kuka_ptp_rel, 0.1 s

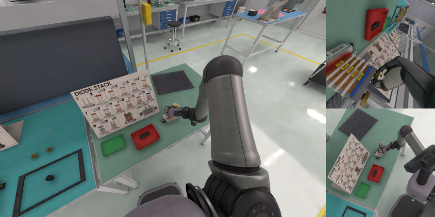R joints 121 16 -15 111 -66 72 -63, 520 -187 124, 90 5 -42, -4 100 2, 9, tips 13 23 104, 15 53 106, 6 36 61, -9 34 54. Torso joints 807. Base. Head -18 52. Camera 122 -24 673, 58 -19 -79, -31 -95 0

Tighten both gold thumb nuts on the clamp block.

PTP_REL {A1 0.06, A2 -0.06, A3 0.04, A4 0.11, A5 0.08, A6 -0.04, A7 -0.09}
GRIP(0.0)
SET_middle({middle_x 0.0, middle_y 0.0, middle_z -1.1})
